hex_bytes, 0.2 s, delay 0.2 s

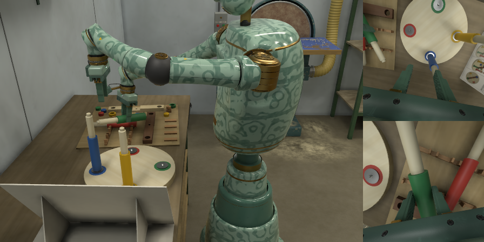R -264 662 1360, -12 98 -13, -59 4 81, 35. L -292 455 1120, 0 100 -1, -2 -1 -100, 44. Base. Camera 769, -1 45 89, 100 2 0

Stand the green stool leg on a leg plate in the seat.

7D97137A58D7A48607C549E873D7F27FF810297996800800800
